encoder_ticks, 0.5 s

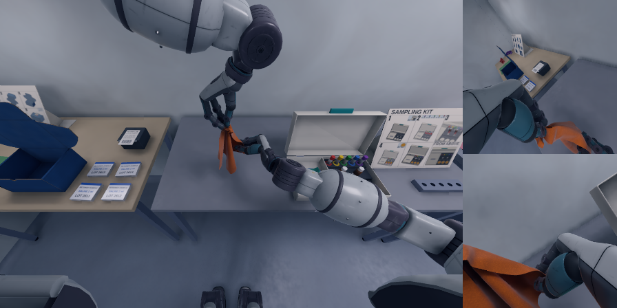R joints 40 52 -58 130 -6 -45 136, 589 -33 183, 36 83 -41, 92 -40 1, 0, tips 20 49 153, 31 62 155, 5 59 154. L joints 135 21 -115 116 103 -95 158, 543 27 350, -5 -12 -99, -28 -95 13, 0, tips 20 -48 154, 31 -63 155, 6 -61 154. Torso joints 546. Base. Head 0 50. Camera 135 0 670, 64 0 -77, 0 -100 0
2508,2641,1390,3528,1983,1536,3590,0,20,49,153,31,62,155,5,59,154,3580,2289,736,3365,3217,965,3842,0,20,-48,154,31,-63,155,6,-61,154,546,0,0,2048,2048,2617

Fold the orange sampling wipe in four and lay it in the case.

2623,2720,1331,3563,2168,1512,3466,0,25,79,140,28,41,145,7,51,149,3577,2312,746,3402,3164,987,3748,0,25,-81,140,28,-41,145,7,-52,149,546,0,0,2048,2047,2617
